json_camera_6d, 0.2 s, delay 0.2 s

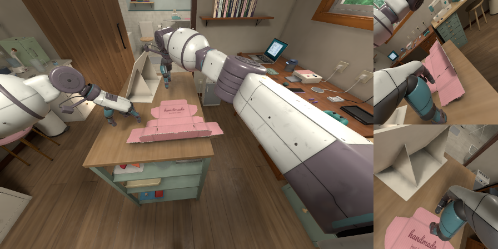R -123 -246 785, 5 93 36, -10 -35 93, 13, tips 23 35 150, 24 82 146, 9 54 83. L -284 -14 591, -8 59 80, -97 15 -20, 61, tips 21 -1 153, 21 -111 155, 9 -55 93. Base. Head -6 46. Camera 524, 0 -69 -72
{"right": {"position": [-0.123, -0.246, 0.785], "rotation": [-0.994, 0.078, -0.073, -0.095, -0.350, 0.932], "gripper": 0.013, "thumb": [0.023, 0.035, 0.150], "index": [0.024, 0.082, 0.146], "middle": [0.009, 0.054, 0.083]}, "left": {"position": [-0.284, -0.014, 0.591], "rotation": [0.239, 0.793, -0.560, -0.968, 0.150, -0.201], "gripper": 0.061, "thumb": [0.021, -0.001, 0.153], "index": [0.021, -0.111, 0.155], "middle": [0.009, -0.055, 0.093]}, "base": [0.000, 0.000, 0.000], "head": [-0.105, 0.803]}

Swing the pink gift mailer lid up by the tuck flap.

{"right": {"position": [-0.122, -0.248, 0.789], "rotation": [-0.994, 0.078, -0.072, -0.095, -0.358, 0.929], "gripper": 0.019, "thumb": [0.023, 0.031, 0.151], "index": [0.024, 0.085, 0.147], "middle": [0.009, 0.055, 0.079]}, "left": {"position": [-0.298, 0.019, 0.631], "rotation": [0.115, 0.800, -0.590, -0.990, 0.042, -0.136], "gripper": 0.059, "thumb": [0.021, -0.004, 0.153], "index": [0.021, -0.112, 0.155], "middle": [0.009, -0.054, 0.092]}, "base": [0.000, 0.000, 0.000], "head": [-0.107, 0.803]}
